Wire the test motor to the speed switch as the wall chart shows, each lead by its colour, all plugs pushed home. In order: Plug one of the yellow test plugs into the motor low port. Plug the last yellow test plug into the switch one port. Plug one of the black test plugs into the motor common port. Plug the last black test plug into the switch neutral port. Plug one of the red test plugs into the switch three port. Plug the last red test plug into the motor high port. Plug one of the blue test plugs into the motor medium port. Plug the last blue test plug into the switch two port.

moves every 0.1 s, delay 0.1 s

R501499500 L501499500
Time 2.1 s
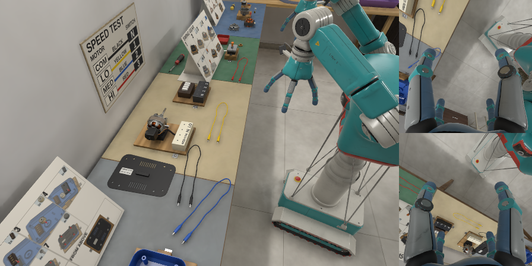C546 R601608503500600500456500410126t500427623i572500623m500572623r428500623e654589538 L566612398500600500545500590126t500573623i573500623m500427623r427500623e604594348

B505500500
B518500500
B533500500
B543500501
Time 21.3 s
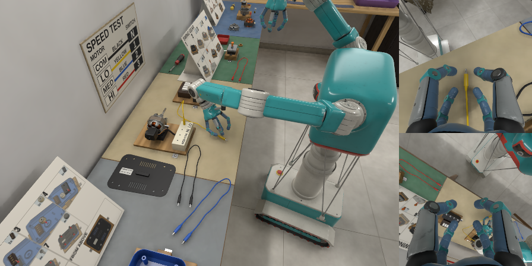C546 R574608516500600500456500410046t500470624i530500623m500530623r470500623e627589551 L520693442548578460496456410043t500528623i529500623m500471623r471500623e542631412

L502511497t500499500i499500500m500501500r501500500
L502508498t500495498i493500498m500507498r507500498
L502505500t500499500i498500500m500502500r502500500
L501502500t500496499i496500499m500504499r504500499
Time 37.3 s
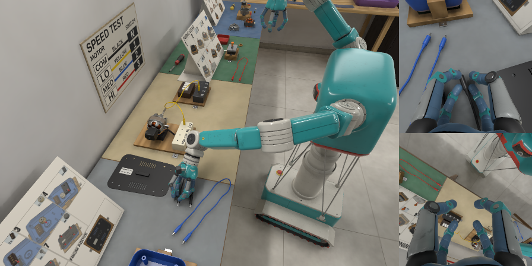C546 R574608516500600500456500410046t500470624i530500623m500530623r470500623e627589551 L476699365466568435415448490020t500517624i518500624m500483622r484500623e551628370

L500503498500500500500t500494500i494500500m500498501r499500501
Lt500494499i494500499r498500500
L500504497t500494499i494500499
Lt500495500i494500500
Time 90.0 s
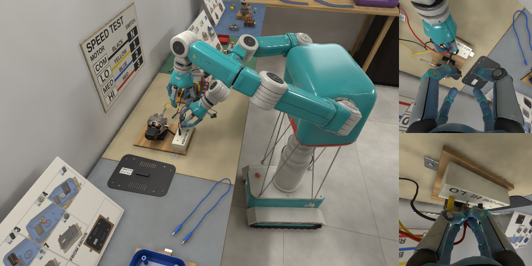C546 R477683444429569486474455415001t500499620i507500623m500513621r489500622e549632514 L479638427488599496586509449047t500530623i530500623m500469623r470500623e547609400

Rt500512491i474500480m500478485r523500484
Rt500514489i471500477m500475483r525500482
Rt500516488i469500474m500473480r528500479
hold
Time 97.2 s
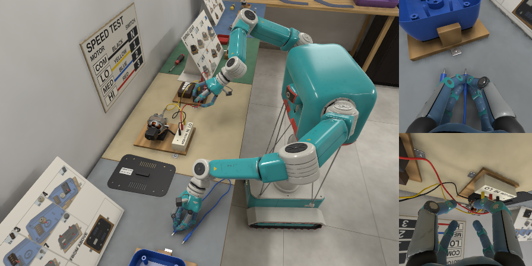C546 R494669468428569492466455417046t500470623i530500623m500529623r470500623e549613539 L477700336456568441415448503007t500506623i506500623m500486621r487500622e564632349

L501498499
L501492499
L501483499
L501476500t500486490i478500483m500520488r520500487
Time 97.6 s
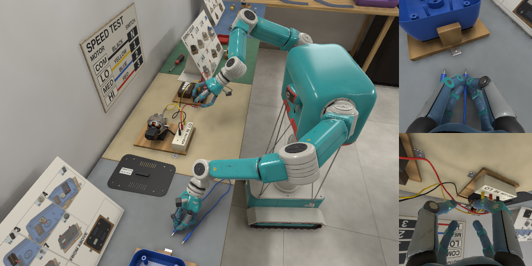C546 R494669467428569492466455417046t500470623i530500623m500529623r470500623e549613539 L477699335457568441414449503004t500505622i505500622m500488621r488500621e564632348

L501472501t500487491i479500484m500519489r519500488
L501472500
L501481500t500486491
L501493500
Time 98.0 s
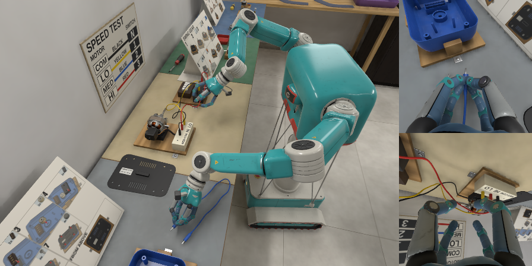C546 R494668468428569492466455417046t500470623i530500623m500529623r470500623e549613539 L477687335457568441414448503004t500505622i505500622m500488621r488500621e567627347

hold
hold
hold
hold
L500484510510494508500
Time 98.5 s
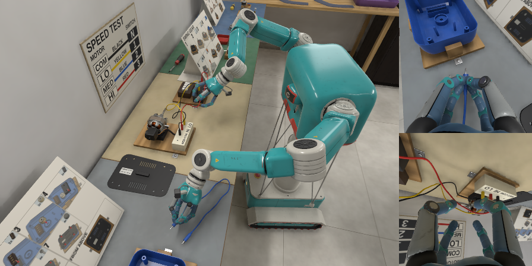C546 R494669467428569492466455417046t500470623i530500623m500529623r470500623e549613539 L477687335457568441414448503004t500505622i505500622m500488621r488500621e567627347

L500471522520487515500e510487496
R501498500 L501469534525484517500e508486498
L500475543526483517500
L498480547527482516500
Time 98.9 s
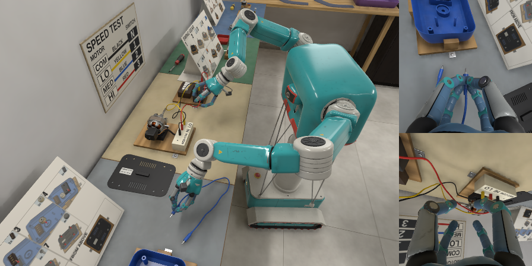C546 R494668467428569492466455417046t500470623i530500623m500529623r470500623e549613539 L477677347451574454429436471004t500505622i505500622m500488621r488500621e570622346

L499483549527482514500
L499484551527482513500
L499486552527482512500
L499488553527481511500e491496510
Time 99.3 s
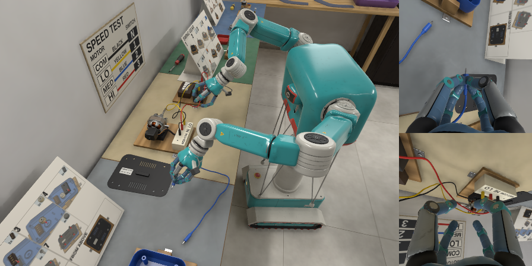C546 R494669467428569492466455417046t500470623i530500623m500529623r470500623e549613539 L476671366446578469452441435004t500505622i505500622m500488621r488500621e568621348

L499489553528481509500
L499490553528482508500
L499493552529482508500
L499495552530481506500
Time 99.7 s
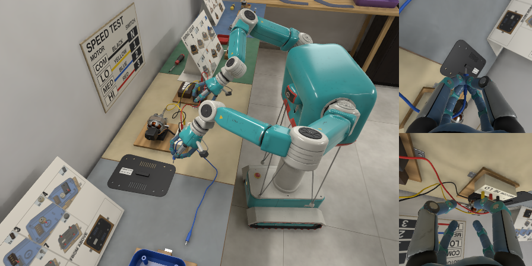C546 R494669467428569492466455417046t500470623i530500623m500529623r470500623e549613539 L475667390441580486481470407004t500505622i505500622m500488621r488500621e564620352

L500496551530481505500e488504512
L500499550531481504500e488506512
L500502547532481503500e489509510
L499511539532482501500
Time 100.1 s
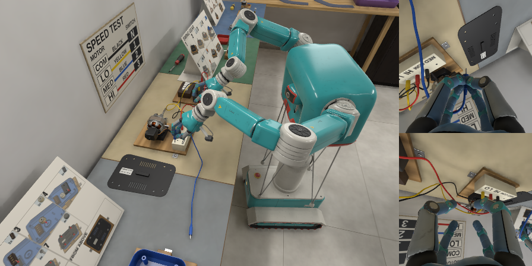C546 R494669467428569492466455417046t500470623i530500623m500529623r470500623e549613539 L474666412436577504510513401004t500505622i505500622m500488621r488500621e559623357

L500519529530484500500
L501526516519490500500t500485490i478500483m500520487r521500487
L501528506i479500484m500519488r519500488
L501518501
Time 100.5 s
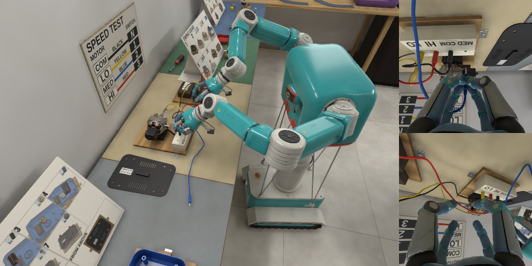C546 R494669467428569492466455417046t500470623i530500623m500529623r470500623e549613539 L474676426433572519531550419004t500505622i505500622m500488621r488500621e555632359

hold
hold
hold
L504503497
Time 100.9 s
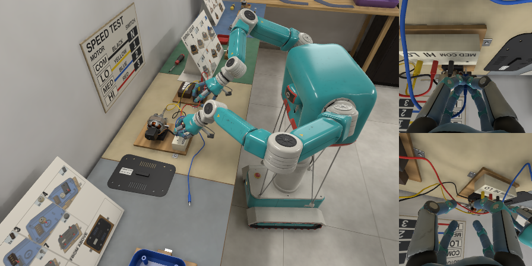C546 R494669467428569492466455417046t500470623i530500623m500529623r470500623e549613539 L474679426433572519531550419004t500505622i505500622m500488621r488500621e555633359

L506507496501500499500
L504506497
L501504499
L499502500
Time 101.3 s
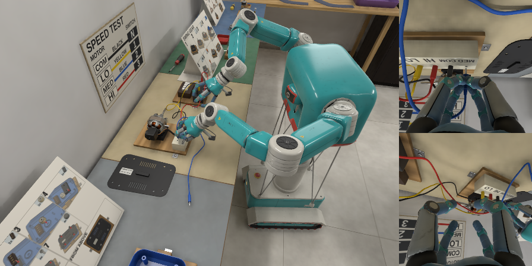C546 R494669467428569492466455417046t500470623i530500623m500529623r470500623e549613539 L475682425434572520531551420004t500505622i505500622m500488621r488500621e556634357

L499501500
L498499500
L499500501
L501501501
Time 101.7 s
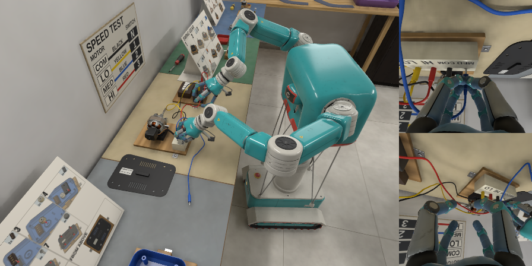C546 R494669467428569492466455417046t500470623i530500623m500529623r470500623e549613539 L474683425434572520531551420004t500505622i505500622m500488621r488500621e555635358

L502502500
L502501499
hold
Lt500484489i476500482m500521486r522500486
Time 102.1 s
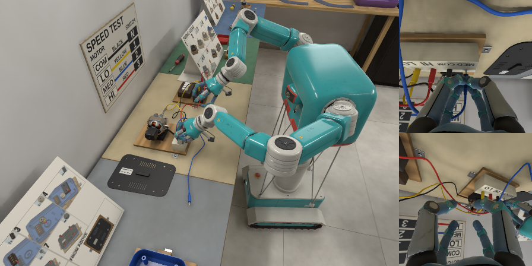C546 R494669467428569492466455417046t500470623i530500623m500529623r470500623e549613539 L474684425434572520531551420004t500505622i505500622m500488621r488500621e555636358

Lt500482487i474500478m500524483r525500483
L501500500t500480485i472500475m500527481r527500480
L501502500
L501505500
L501508499i472500476
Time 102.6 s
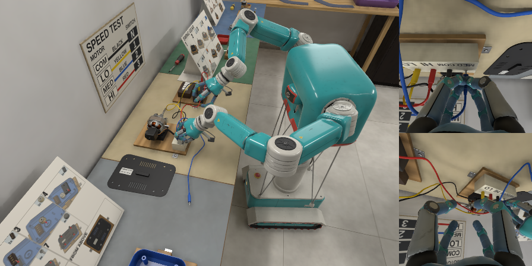C546 R494669467428569492466455417046t500470623i530500623m500529623r470500623e549613539 L474684425433572520531551420004t500505622i504500622m500488621r488500621e555636358

L501509499
L501510499
L501511500
hold
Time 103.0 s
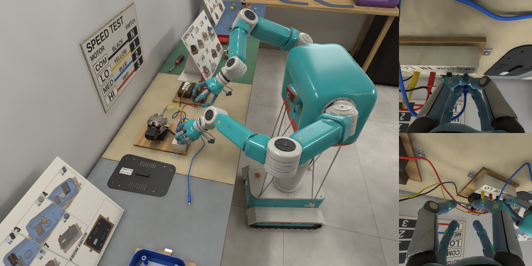C546 R494669467428569492466455417046t500470623i530500623m500529623r470500623e549613539 L474686425433571520530552420004t500505622i504500622m500488621r488500621e555637357

hold
hold
hold
hold
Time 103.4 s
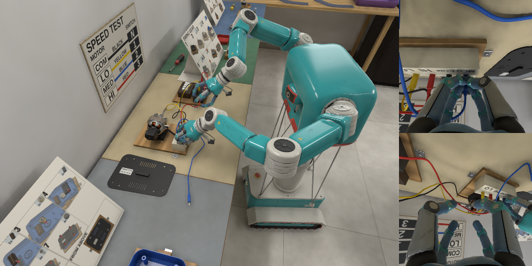C546 R494669467428569492466455417046t500470623i530500623m500529623r470500623e549613539 L474687425433571520530552420004t500505622i504500622m500488621r488500621e555638357

hold
hold
L501504500t500483487i475500479m500524483r525500483
L501502500t500497495i492500492m500510493r511500493
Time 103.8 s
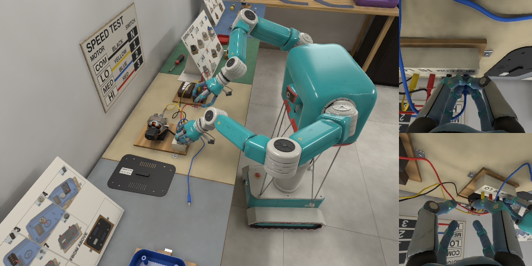C546 R494669467428569492466455417046t500470623i530500623m500529623r470500623e549613539 L474687425433571520530552420004t500505622i504500622m500488621r488500621e555638357

L501501500t500512499i515500500m500491500r491500500e499496502
L501500500t500521501i526500502m500482502r483500502
Lm500481503r481500503
L501497500t500516502r486500502
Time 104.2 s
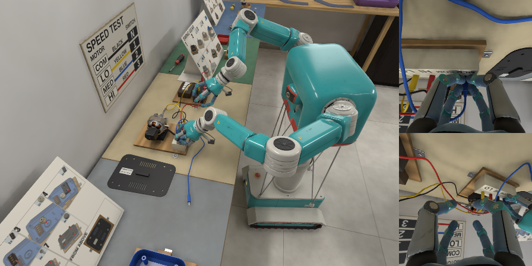C546 R494669467428569492466455417046t500470623i530500623m500529623r470500623e549613539 L474687425433572520531551420026t500517621i518500621m500478622r478500622e555636358

Lt500514503i512500502r494500501
L501500500t500513503i511500502m500494501r499500500
L502500500t500513503i511500502r501500500
L503500499t500513503i510500502
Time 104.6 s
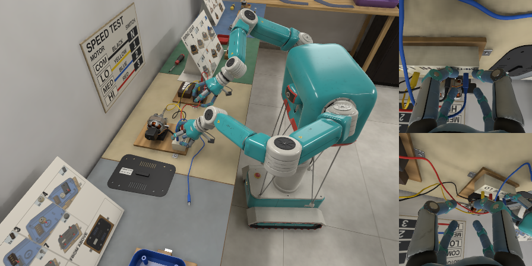C546 R494669467428569492466455417046t500470623i530500623m500529623r470500623e549613539 L474685425433572520531551420044t500526621i527500622m500469623r469500623e555636358

L505497499t500512503i509500501m500498500
L508494498t500511503m500499500
L513488496t500506501i501500500m500501499r502500499
L517481495t500495499i490500498m500508498r507500498
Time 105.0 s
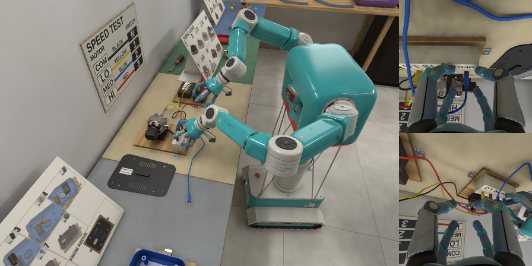C546 R494669467428569492466455417046t500470623i530500623m500529623r470500623e549613539 L476684425434572520531551420053t500533623i535500624m500467624r470500623e556635357

L522472494t500485496i482500495m500515495r514500495
L526466493t500496500i497500500m500501501r498500501
L525463492t500501501m500497502
L522465494
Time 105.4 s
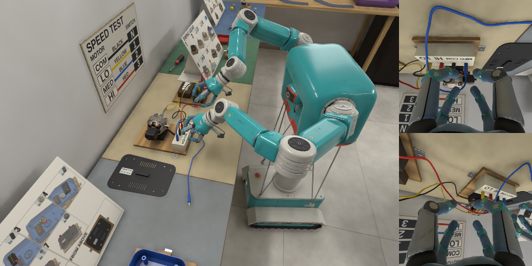C546 R494669467428569492466455417046t500470623i530500623m500529623r470500623e549613539 L485674422434572520531551420036t500526622i524500621m500476621r478500621e562629351

L513477497i503500501
L505491499
hold
hold
